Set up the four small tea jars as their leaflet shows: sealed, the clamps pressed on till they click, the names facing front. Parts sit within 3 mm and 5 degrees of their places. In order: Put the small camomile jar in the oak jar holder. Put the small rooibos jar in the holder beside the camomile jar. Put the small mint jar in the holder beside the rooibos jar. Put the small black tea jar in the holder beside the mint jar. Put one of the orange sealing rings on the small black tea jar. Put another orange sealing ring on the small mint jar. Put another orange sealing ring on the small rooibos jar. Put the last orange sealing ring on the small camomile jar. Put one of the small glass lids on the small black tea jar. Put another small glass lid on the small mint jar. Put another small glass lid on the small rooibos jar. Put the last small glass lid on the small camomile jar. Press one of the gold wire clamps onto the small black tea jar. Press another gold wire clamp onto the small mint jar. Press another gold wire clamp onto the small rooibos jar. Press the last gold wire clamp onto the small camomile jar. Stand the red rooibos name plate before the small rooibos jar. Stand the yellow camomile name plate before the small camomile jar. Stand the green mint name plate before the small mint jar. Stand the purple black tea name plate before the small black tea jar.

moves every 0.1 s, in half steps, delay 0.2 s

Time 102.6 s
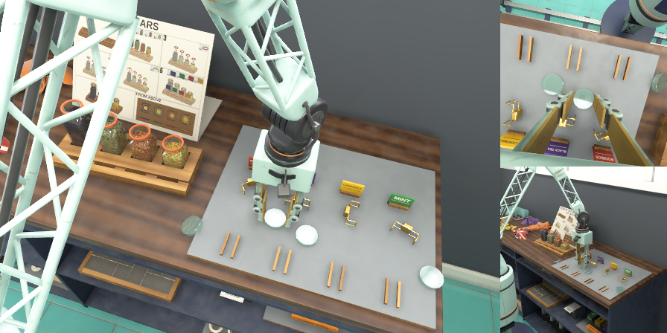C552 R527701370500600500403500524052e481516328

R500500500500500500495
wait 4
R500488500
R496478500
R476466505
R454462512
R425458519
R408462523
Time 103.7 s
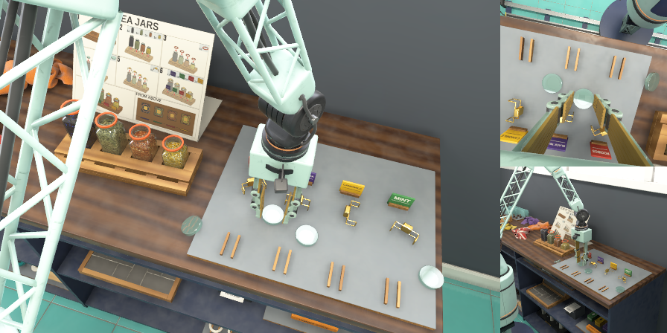C552 R522695371500600500403500524052e475512325

R398466529
R394468531
R395468534
R396468532
R397468535
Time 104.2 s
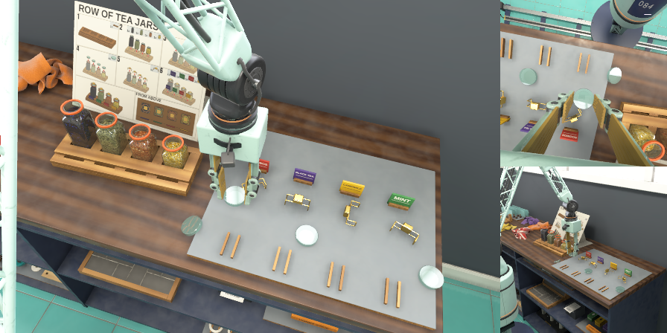C552 R497685378502600499403503524052e455505323

R397468538
R398468541
R400468542
R399468543
R400468546
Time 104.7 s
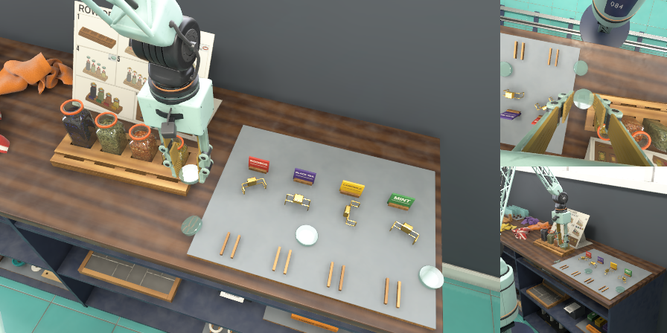C552 R470677388503600499403503524052e439501320

R400468549
R400466549
R402468550
R403468553
R405468554
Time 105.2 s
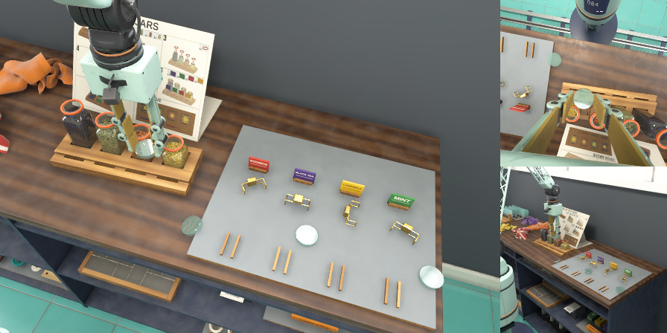C552 R445668400502600499403503524052e427499319

R405468556
R405468556
R405468561
R407468562
R408474563
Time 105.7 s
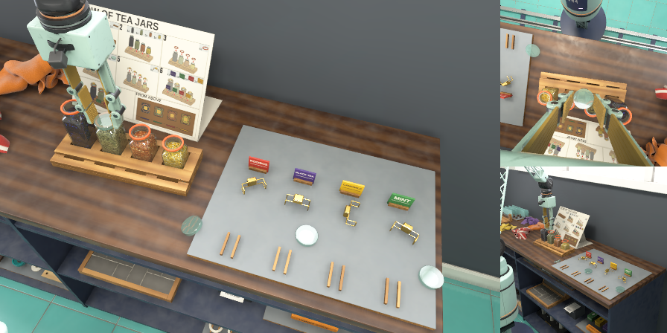C552 R420660414502600499403502524052e418500323

R415484559
R423494557
R443512543
R466528527
R486532513
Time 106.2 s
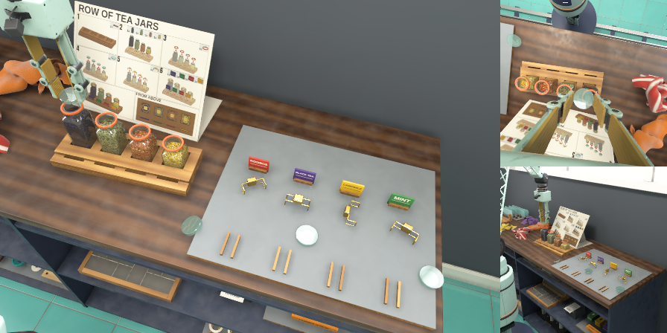C552 R399657429501600499403502524052e410504333

R497528505
hold
hold
hold
hold
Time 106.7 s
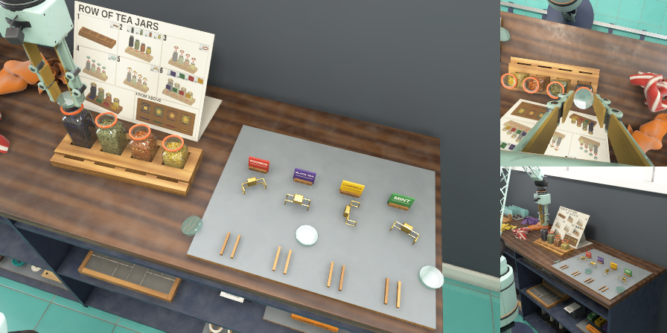C552 R398662429500600500403500524052e410506336

hold
R500508500
R500514500
R500520500
R500518500
R500518500
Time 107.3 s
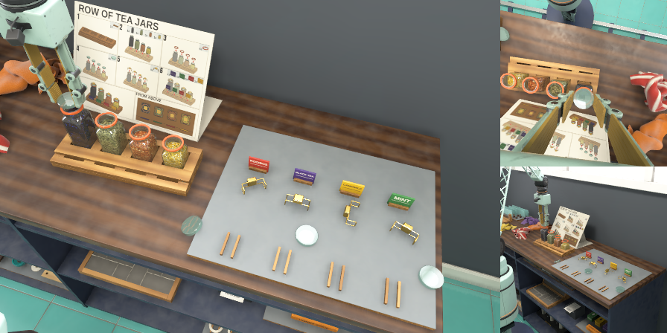C552 R398664430500600500403500524052e410507338

R500514500
hold
hold
hold
R500502500500500500512
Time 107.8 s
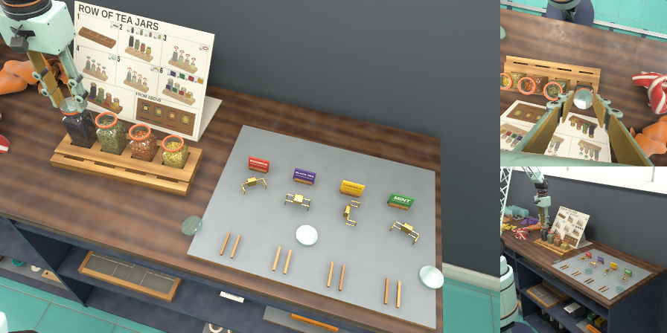C552 R398667430500600500403500524052e409507339

hold
hold
hold
hold
hold
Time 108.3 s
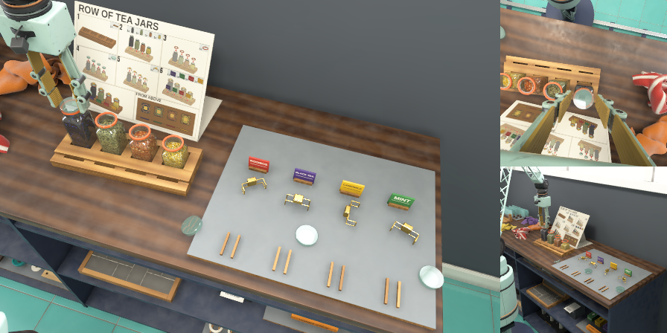C552 R398667430500600500403500524064e409507340

R500488500
R501476498
R506462494
R515456490500498500512
R531462474497492498500
R549478459495484497500
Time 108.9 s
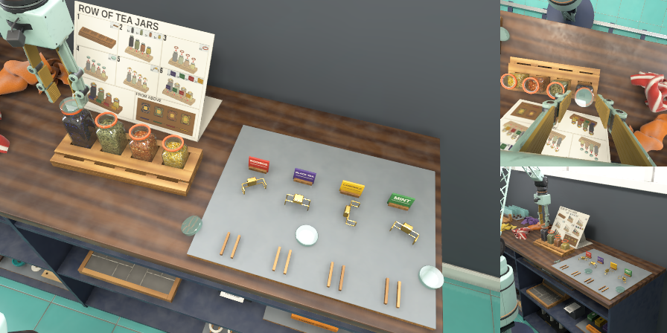C552 R399661428500600500403500523064e410505335

R564506445491470495500
R575522435486458492500
R577534434483450490500
R578540432482446487500
R578544432482442487500
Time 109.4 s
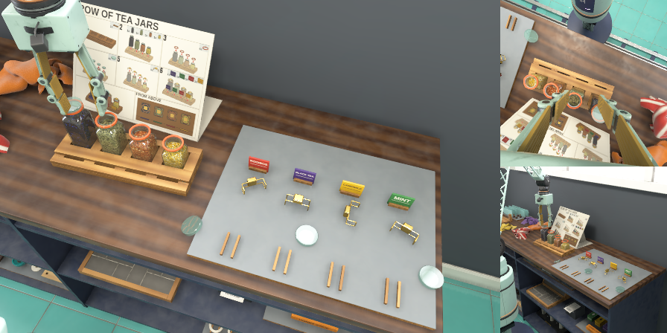C552 R416662414505600493400504494076e416503329

R577544434482442487500
R576544436482442487500
R576544433480442486500
R577544434481442485500
R577544434483442486500
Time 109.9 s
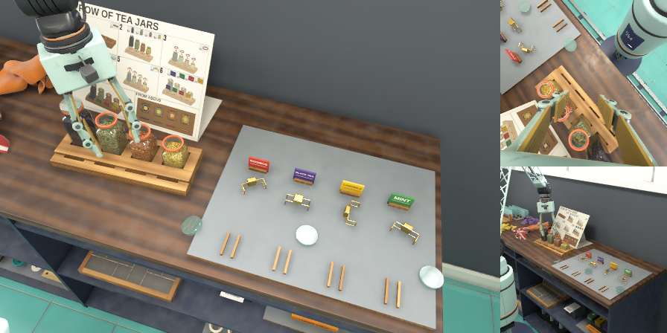C552 R436673397519597485417507445076e419503331

R576542436483442486500
R576542436482442487500
R576544436484444488500
R577542434486450488500
R574542436490462490500
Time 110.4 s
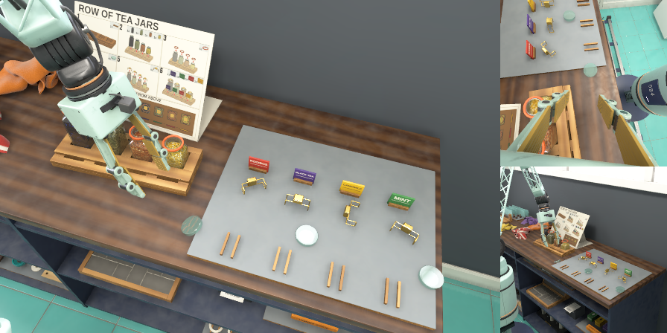C552 R456684380535593485456502410076e422504333

R565540443492474493500
R552536454494486494500
R535532467
R517528487
R506524494
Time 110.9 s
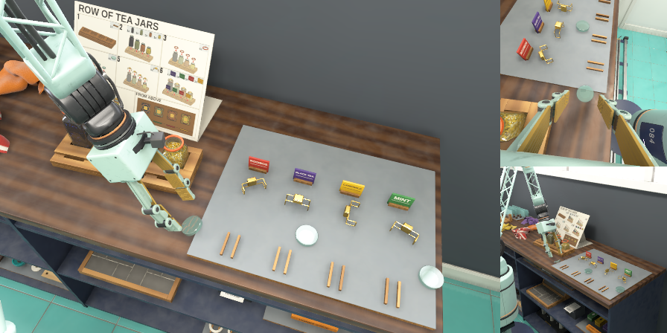C552 R471694367542590488476498403076e429507338

R499514502
hold
hold
hold
hold
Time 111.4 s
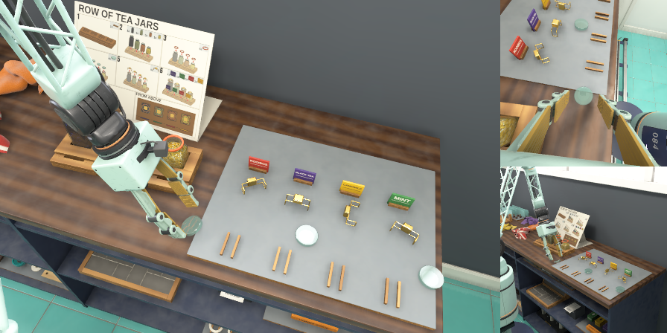C552 R472697366543590488476498403076e430509342

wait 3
R503506499
R507512500
R510520499501500498500
R511522497
R508520498
R508514498
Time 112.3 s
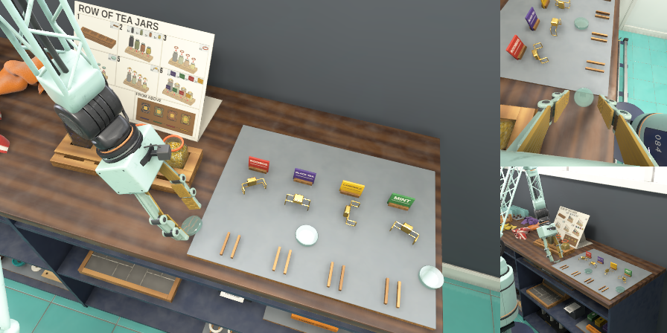C552 R473701366543589488475499403076e432511346

hold
hold
hold
R500500500500500500472
hold
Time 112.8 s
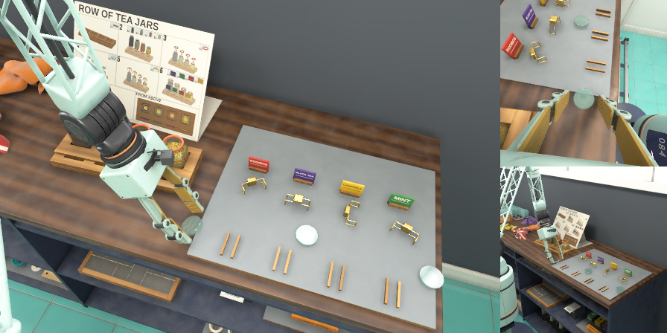C552 R474703366543589488476499403076e433512348

hold
hold
hold
hold
hold
hold
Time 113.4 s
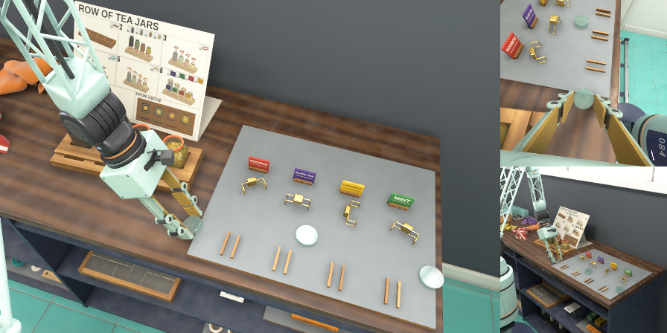C552 R474703366543589488476499403051e433512349

R500488500
R499474502
R492452509500504500500
R482438520502510501500
R467432534505524503500
R454436547510538506500
R443444562516552509500
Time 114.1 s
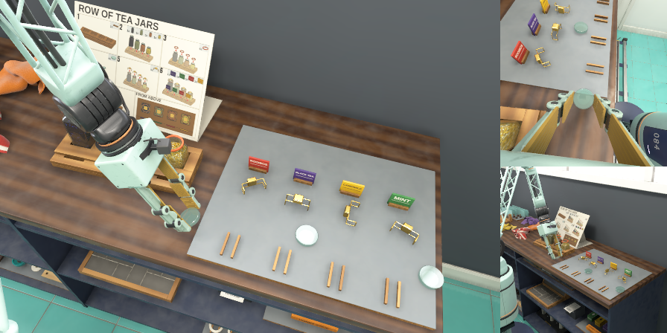C552 R472692368542590487471500404051e428505335

R434448570519562511500
R428452576520566514500
R427456578522568515500
R426460580522570515500
R426462580522570515500
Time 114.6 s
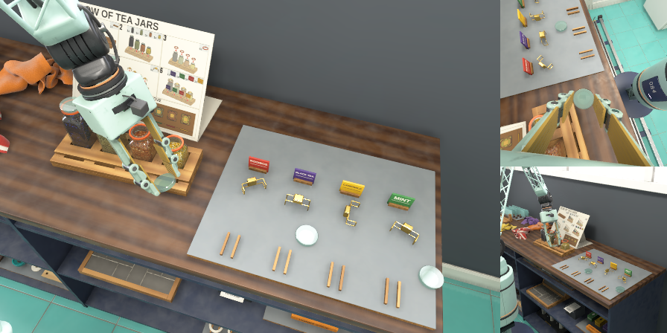C552 R454676387526595483423509436051e424503329

R426462580522570515500
R426460580524570514500
R426460580524568514500
R426462580523566513500
R430472577518552513500
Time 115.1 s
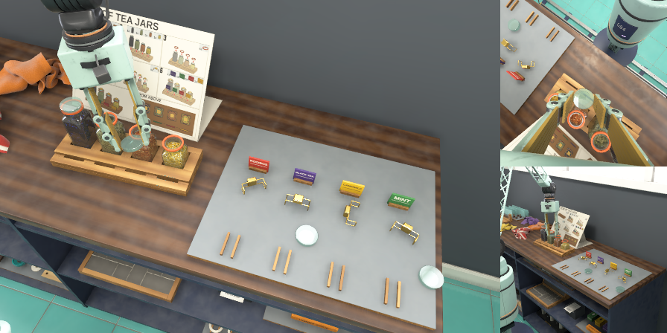C552 R437667405509599490401508489051e422502328

R435482573513536510500
R449502556508520507500
R466522536
R485532519505502503500
R494530506
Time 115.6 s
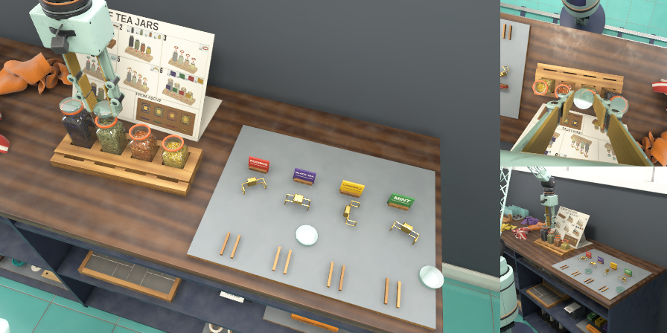C552 R421662422501600498403502524051e418504333

R500520500
hold
R500500500
hold
hold
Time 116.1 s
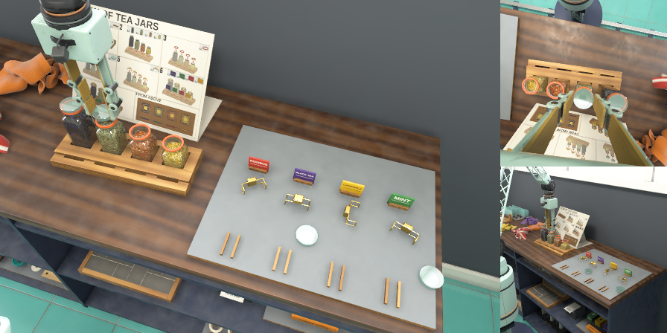C552 R419667424500600500403500524051e419505335

R500506500
R500512500
R500518500
R501518498
R502516501
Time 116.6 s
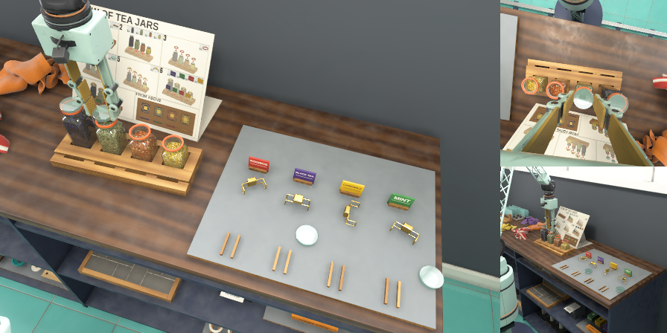C552 R419669424500600500403500524051e418506337

R502514501
R500508500
hold
hold
hold
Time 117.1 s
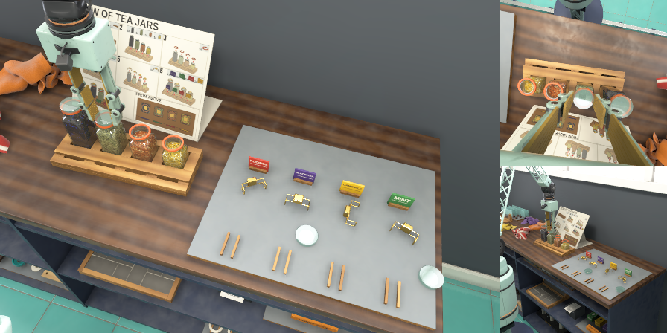C552 R420672424500600500403500524052e419506338

R500500500500500500512
hold
hold
hold
hold
